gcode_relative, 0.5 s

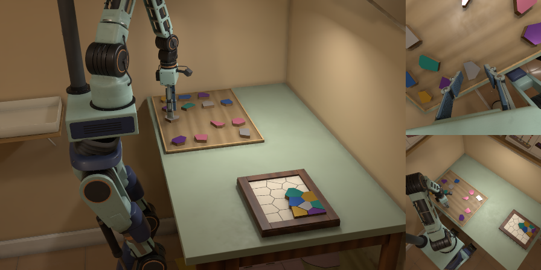R 256 283 59, 1 0 -100, -29 -96 0, 63. Base. Camera 39 -1551 907, 16 87 -47, 98 -20 -3

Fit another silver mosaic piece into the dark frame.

G91 G1 X-1.8 Y1.9 Z-14.8 A0.4 B0.1 C1.0 S53.6
